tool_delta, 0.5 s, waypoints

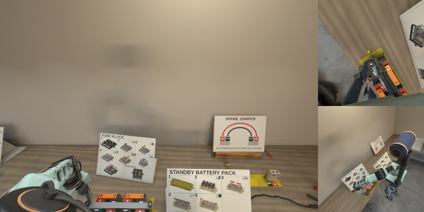R -371 678 267, -1 100 0, 30 0 95, 25. Base. Camera 797, 0 44 90, 100 0 0

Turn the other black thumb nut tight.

R499499502501500509486 B500500500
